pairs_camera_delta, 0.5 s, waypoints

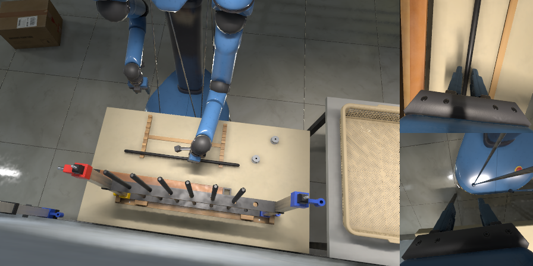R -309 -227 1542, 2 27 96, 100 4 -4, 54. L -41 118 1379, -23 33 92, 17 -91 37, 22. Base. Camera 2010, -2 -33 -94

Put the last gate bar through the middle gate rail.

R: position x=+0 y=+0 z=+0 | L: position x=-5 y=-3 z=+7 rotation rx=+2.7 ry=-2.2 rz=-1.4 | base forward=+0 left=+0 turn_left=+0.0
